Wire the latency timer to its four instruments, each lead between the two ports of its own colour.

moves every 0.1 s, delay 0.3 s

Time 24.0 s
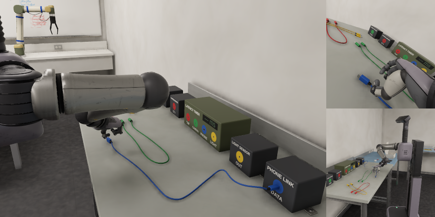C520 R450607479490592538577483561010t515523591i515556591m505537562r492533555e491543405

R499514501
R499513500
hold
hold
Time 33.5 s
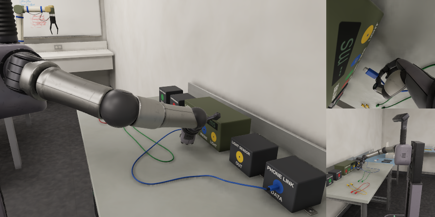C520 R523603484491511599490599488000t514530590i516543591m506538553r492535547e474549398

R511501504
R509499504
R508499503
R505499503
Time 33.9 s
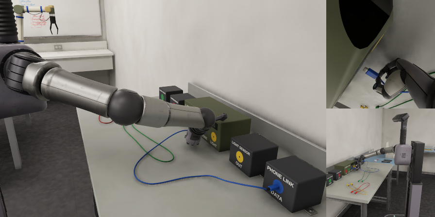C520 R528605485487512598489598486000t514530590i516543591m506538553r492535547e476551405

hold
hold
hold
hold
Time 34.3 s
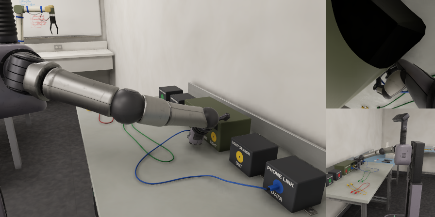C520 R529605486487513598489598486000t513530590i516543591m506538553r492535547e476552408

R504499502
R507499503
R509498504
R510498505
R512498505
R511499505
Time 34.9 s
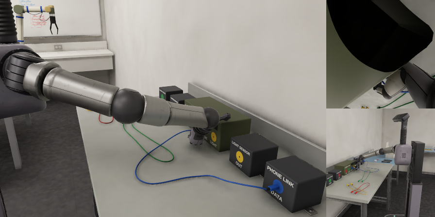C520 R530605486486513598489598486000t512530590i516544591m506538553r492535547e476552410

hold
hold
R507499503
R503499502
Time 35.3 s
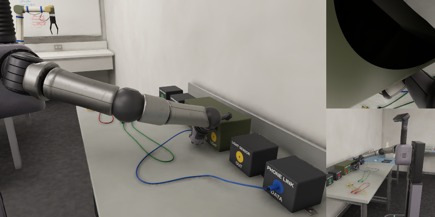C520 R531605486486513598489598486000t512531590i516544591m506538553r492535547e477553413

R500499501
R497499500
R497499500
R497499500
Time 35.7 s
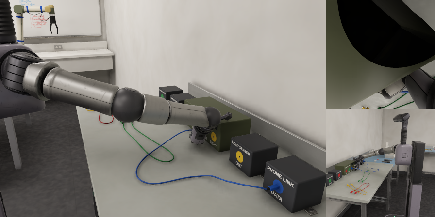C520 R531605486487513598489598486000t513531590i516544591m506538553r492535547e476552411

hold
hold
hold
hold
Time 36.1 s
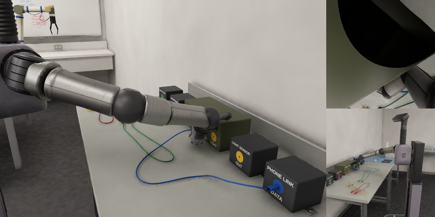C520 R531605486487512598489598486000t513531590i516544591m506538553r492535547e476552409

hold
R498498500t502510495i501492495r500501500
Rt502504497i501498498m500499504r500500503
Rt501498499i499506500m500500506r500498506
R498498500t500496500i497508500m500499508r500497506
Rt500496501i497508501r500499505
R499498498t500497501r500500503
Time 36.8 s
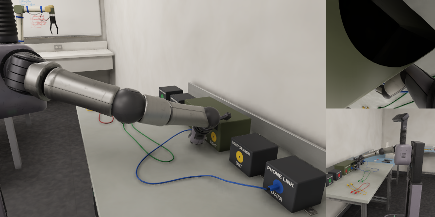C520 R530605486487513598489598486000t515531590i518545591m506537555r492535549e476552409

R501497492i499501500r500501502
R502493485
R498484478i500499500
R493474475
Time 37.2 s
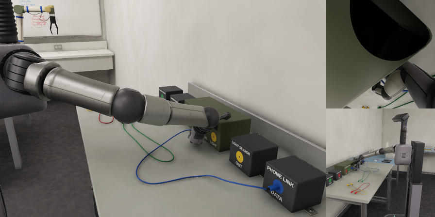C520 R530604486487513598489598486006t515527591i515553592m506536562r492533555e476551408

R485464475
R480457478
R480460483
R483468488
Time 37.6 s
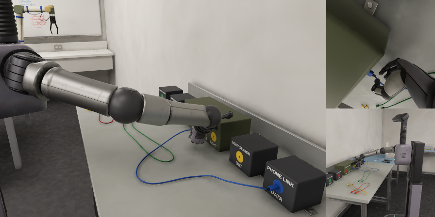C520 R530599479487513598489598486006t515526591i515552592m506536562r492534555e475547400

R489481493
hold
hold
hold
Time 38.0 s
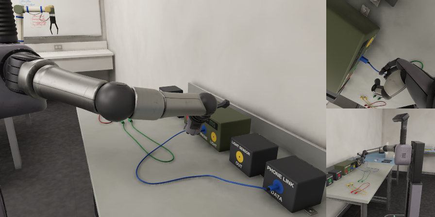C520 R524587473487513598489598486006t515526591i515552592m506536562r492534555e471542390

hold
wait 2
B501501503
B502504513
B505509528
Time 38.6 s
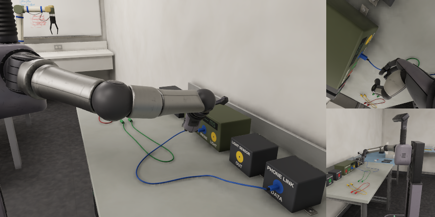C520 R523586473487513598489598486006t515526591i515552592m506536562r492534555e471542389

B507515542
B510519554
B511522563
B512525570
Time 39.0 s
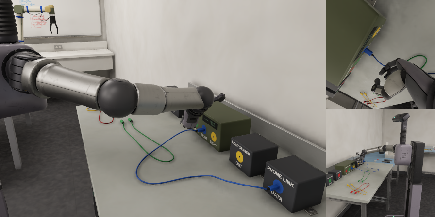C520 R520586487480512597490598485006t515526591i515552592m506536562r492534555e474542401

B512526573
B512526573
B511524569
B510522563
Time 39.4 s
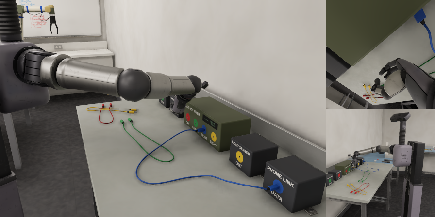C520 R506586528460513591493598484006t515526591i515552592m506536562r492534555e479542434

B509518554
B507515543
B505510529
B503505514
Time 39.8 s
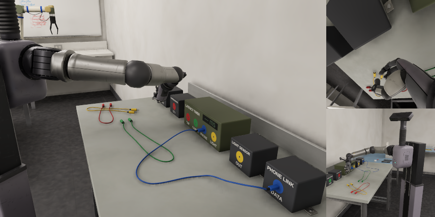C520 R485586563444513582497598482006t515526591i515552592m506536562r492534555e477542464

hold
hold
hold
hold
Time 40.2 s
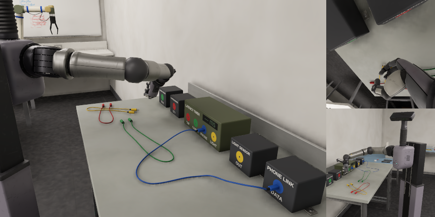C520 R478586572439513578498598482006t515526591i515552592m506536562r492534555e475542473

hold
hold
hold
R496500499497501496500t500498500i500503500
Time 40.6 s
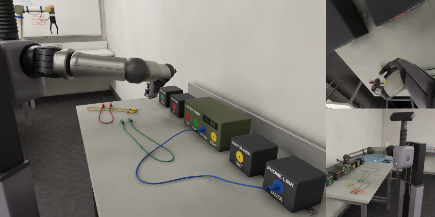C520 R479586571439513579498598482006t515526591i515552592m506536562r492534555e475542473

R491501497494502491500
R485503495488503484500t500498500
R479506493483504478500
R474507492478506473500
R471508491475509469500
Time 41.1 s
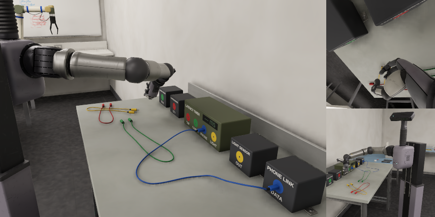C520 R477587571441519579503598478008t514525591i515555592m506536562r492534555e475540472

R469508492473511468500
R470508492472513467500
R470508493471515468500
R470509494471516469500e489495561
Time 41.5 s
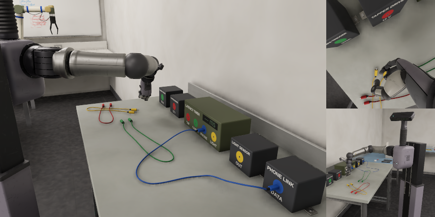C520 R469591568457553573527585455009t514524591i515555592m506536562r492534555e475536474

R469510494470518470500e481500569
R468511494470518472500e474502573
R469511494470519474500
R472509495472518476500
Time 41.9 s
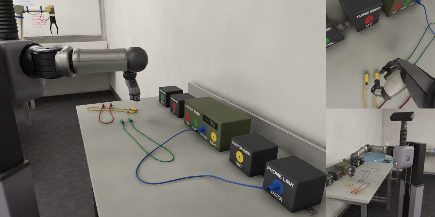C520 R461595565491584554542553426009t514524591i515555592m506536562r492534555e472534492

R477507496477515481500
R483505497484512487500
R490503497491507492500
hold
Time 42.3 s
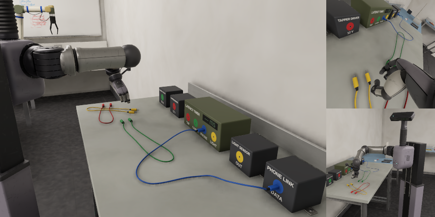C520 R453599562525594523534513407009t514524591i515555592m506536562r492534555e462536513

Re489475512
Re491474510
hold
hold
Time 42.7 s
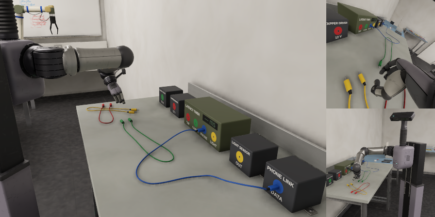C520 R450601561535593510527500404009t514524591i515555592m506536562r492534555e458537518

R499499501500504500500e497498504
R499499503500509500500e494493507
R498499506500517500500e489489513
R498499508500523501500e486489516
R498499509500527500500
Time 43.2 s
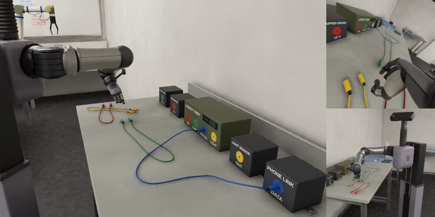C520 R450601561535593508524500403009t514524591i515555592m506536562r492534555e457537519

R498499509500528500500
R498500507500524500500
R499499506500518500500
hold
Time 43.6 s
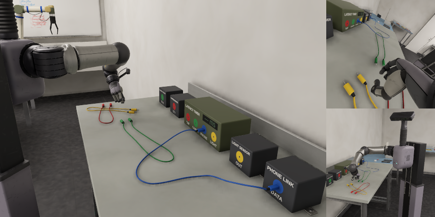C520 R450601564536593498496500400009t514524591i515555592m506536562r492534555e453535523

R499499501500505500500
hold
hold
hold
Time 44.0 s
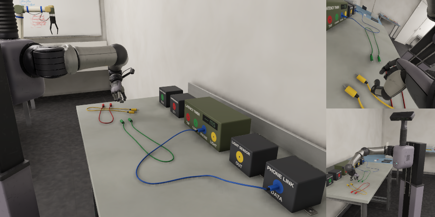C520 R450601565535593493481500402009t514524591i515555592m506536562r492534555e451536525

R502505499e499500501
R505512499e497499502
R508519498501500500500e497501503
R509523498e496502503
R508522497501501500500e496504504
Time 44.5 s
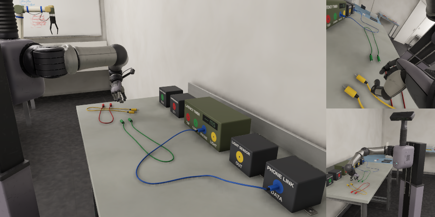C520 R450602565535594492480499402009t514524591i515555592m506536562r492534555e450536525

R506520498e496507503
R503517499
R501515499
R500513499
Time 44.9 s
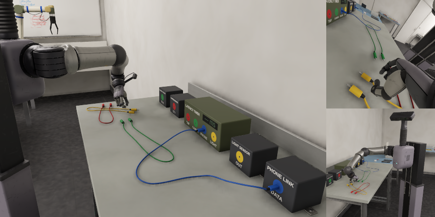C520 R453609565534594493480500402009t514524591i515555592m506536562r492534555e449537526

R499511499
R499508499
hold
hold
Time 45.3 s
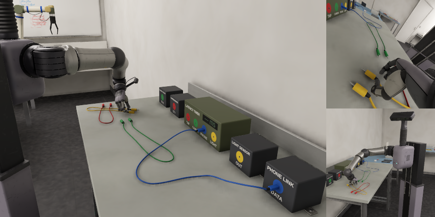C520 R454614564534594493479500402009t514524591i515555592m506536562r492534555e448540527

Rt500504500i500495500
Rt500505500
Ri500494500
Ri501494500
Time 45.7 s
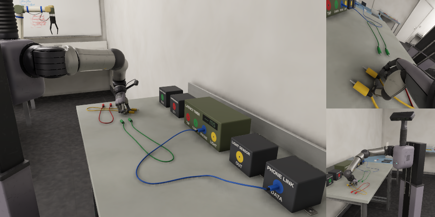C520 R454616564534594493479500402009t514524591i515555592m506536562r492534555e448541527

Ri501494500
Ri501494499
R499499500t500503500i501494499
Rt500500499i500499499
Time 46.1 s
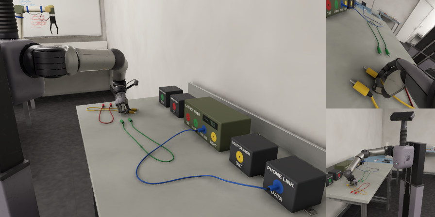C520 R454616564534594493479500402001t515529591i515548592m506536562r492534555e448541527

Rt501505497i501495497r500500499
Rt501509495i501491494m500500498r500500497
R499498500t501512494i502489493m500500497
R499492499
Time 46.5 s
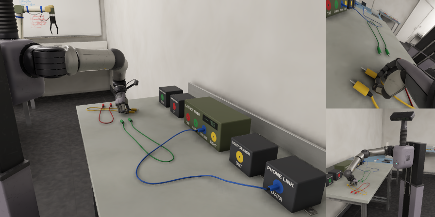C520 R454616564534594493479500402000t514528591i516545592m506536562r492534555e448541527

R499484499m500500497r500500498
R499475499r500500498
R499468500m500500497r500500498
R499459500r500500498
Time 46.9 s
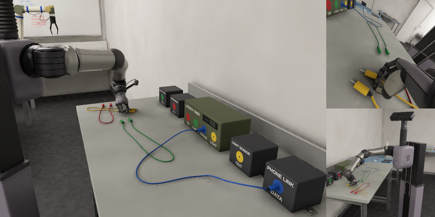C520 R454615564534594493479500402000t514530590i517543591m506536559r492534553e448540527

R499454500e501460497
R499456499m500500498r500501498e497458500
R499464499e494463501
R499477499e496478500
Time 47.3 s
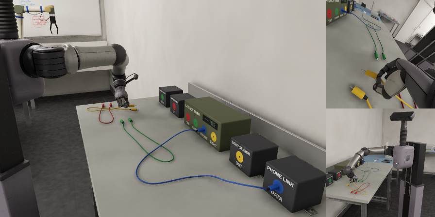C520 R454604565534594493479500402000t514530590i516543591m506536556r492534550e450532525

Rm500501498r500501498e497488500
hold
hold
hold
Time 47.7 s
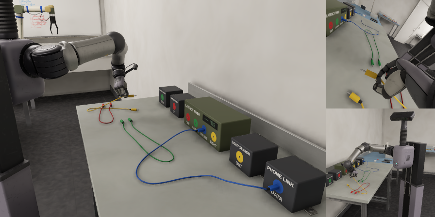C520 R454593564534594493479501402000t514530590i516543591m506537554r492535548e449522525

hold
B498497497
B491489487
B481477474
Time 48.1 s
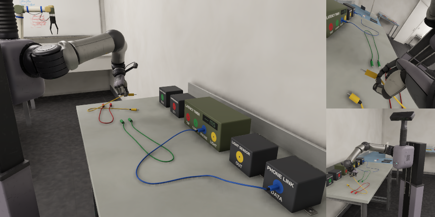C520 R454593564534594493479500402000t514530590i516543591m506537553r492536547e449522526

B472466462
B466459453
B463456449
B464457450
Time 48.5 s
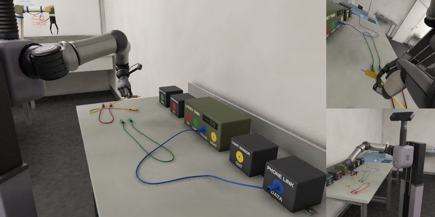C520 R464593549534593490473500404000t514530590i516543591m506537553r492536547e457522509

B468461455
B474469463
B483479475
B492491489
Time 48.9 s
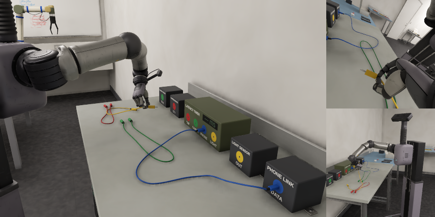C520 R485593509532594486459501409000t514530590i516543591m506537553r492536547e471522473

R498500504
hold
hold
hold
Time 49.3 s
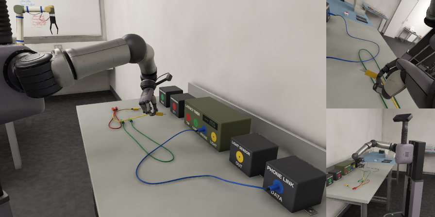C520 R489593497531594485455501411000t514530590i516543591m506537553r492536547e474522462

hold
hold
hold
R503500495502497500500
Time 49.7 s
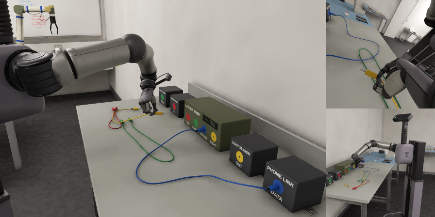C520 R489593498531594484455500411000t514530590i516543591m506537553r492536547e474522462

R508500487505493499500
R518501475509487499500
R526501464513481499500
R535502453518475500500
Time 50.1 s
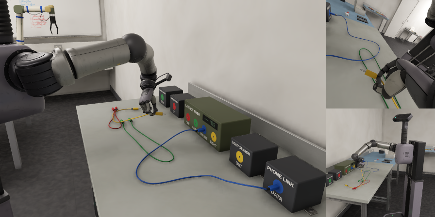C520 R490593497532594487457502410000t514530590i516543591m506537553r492536547e476521460

R540503445522470502500
R544504440524467504500
R544505440524467505500
R541508446522470506500
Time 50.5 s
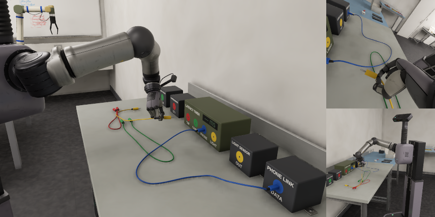C520 R501594484533594512480519404000t514530590i516543591m506537553r492536547e484514439

R538511455519475505500
R533517470513482504500
R531522484508488502500
R527524496
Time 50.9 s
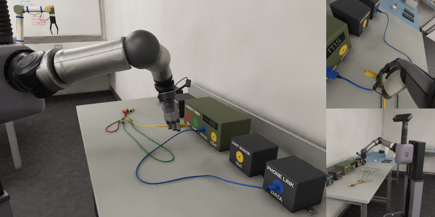C520 R515596467517588544511543410000t514530590i516543591m506537553r492536547e485519404

R523524503
R519517506501499500500
R514510506
R509503504
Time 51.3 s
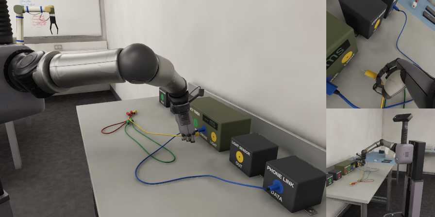C520 R525604464510585552519549415000t514530590i516543591m506537553r492536547e485523401

hold
hold
hold
hold
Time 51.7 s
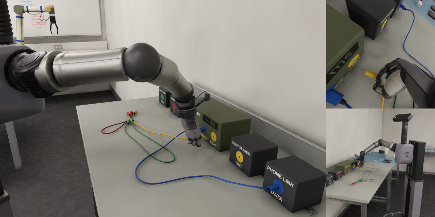C520 R528606465510585552519550416000t514530590i516543591m506537553r492536547e486523405

hold
hold
R503499500499504500500
R507499501499507501500
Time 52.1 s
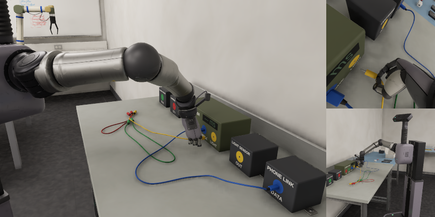C520 R529606466510585552519550416000t514530590i516543591m506537553r492536547e486523405

R510498502499509501500
R511498503500509501500
R510498504
R509499504
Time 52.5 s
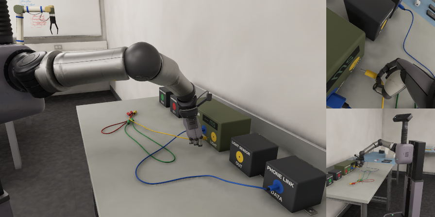C520 R531606466512585551514549414000t514530590i516543591m506537553r492536547e486523407

R508499504
R508499504
hold
hold
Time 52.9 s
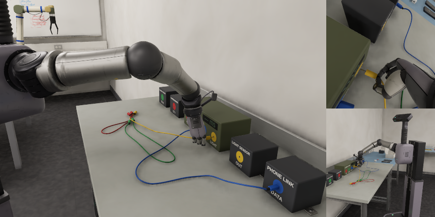C520 R534606467514585550509550414000t514530590i516543591m506537553r492536547e487523411

hold
hold
R503499502499501501500
R506498503499501502500
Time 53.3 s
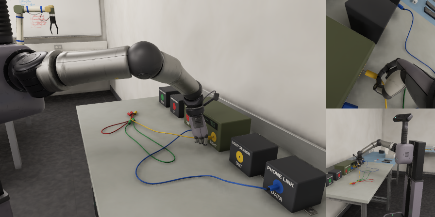C520 R535606467515585550509550414000t513530590i516543591m506537553r492536547e487523412

R508498504499501502500
R508499504499501502500
R509499504
R510499505
